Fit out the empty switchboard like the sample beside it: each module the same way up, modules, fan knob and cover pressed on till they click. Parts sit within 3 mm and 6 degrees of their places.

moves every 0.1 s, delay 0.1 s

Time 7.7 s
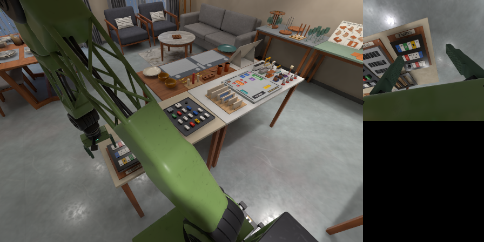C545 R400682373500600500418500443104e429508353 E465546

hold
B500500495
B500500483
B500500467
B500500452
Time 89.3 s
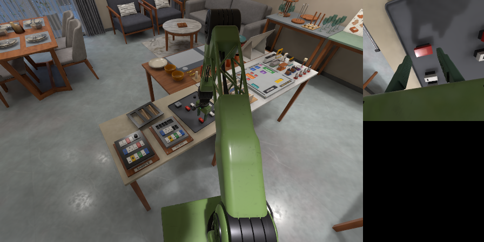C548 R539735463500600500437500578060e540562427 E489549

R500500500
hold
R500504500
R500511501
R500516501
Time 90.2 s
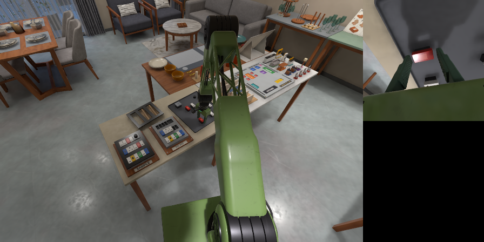C548 R539742463500600500437500578055e540567430 E489549

hold
hold
hold
R500500500500500500493
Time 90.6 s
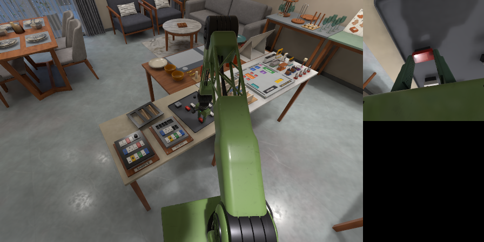C548 R539742463500600501437500578044e540568430 E489549

hold
hold
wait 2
R500485499
R497470498
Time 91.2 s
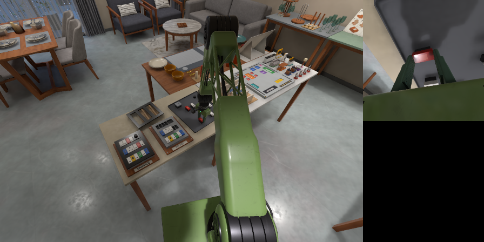C548 R539742463500600501437500578043e540568430 E489549

R484463493500501500500
R469468487499502500500
R455479482499502500500
R446489477500502500500
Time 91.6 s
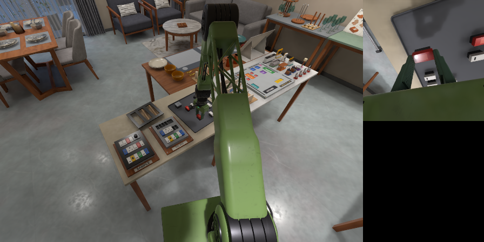C548 R530727459500600500439500579043e530553422 E489549

R441497476500503500500
R441500476
R446500478500502500500
R451501480500503500500
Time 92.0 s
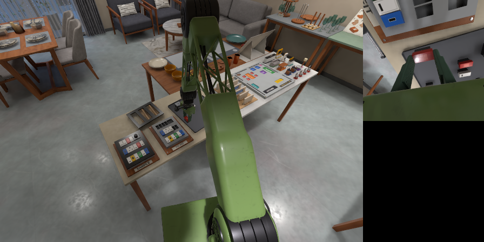C548 R505726449500600500441500581043e509551418 E489549

R458501483
R467503486500501501500
R479506491500501501500
R489508495
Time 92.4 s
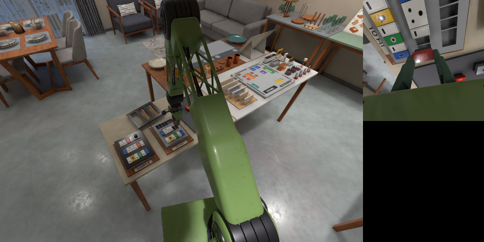C548 R489726442500600501444500583043e498551415 E489549

hold
R499502500
hold
hold
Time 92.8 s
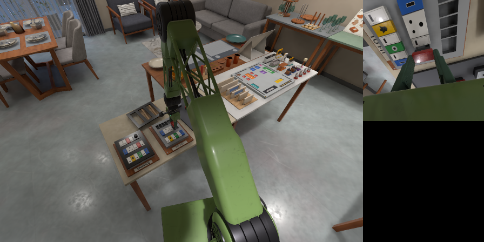C548 R486728441500600501444499583043e495553415 E489549

R501508500
R501515500
R501517500
R500512500
